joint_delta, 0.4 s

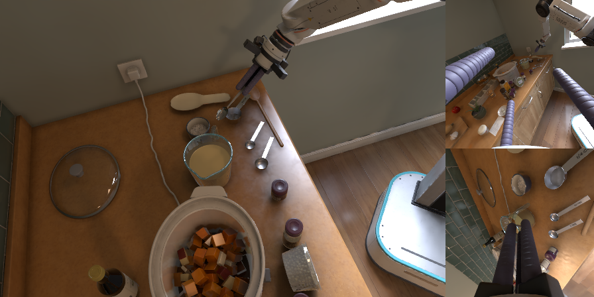R joints 143 25 -79 111 121 -61 -45, 308 -820 199, 55 -43 -72, -82 -11 -56, 12. L joints 143 47 37 93 55 -83 99, 584 106 504, -12 -99 -7, -98 13 -11, 116. Torso joints 822. Camera 911 -486 923, -45 -33 -83, -48 87 -9

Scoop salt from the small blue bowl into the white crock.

R376541505334382563604488 L500500500499500499501500
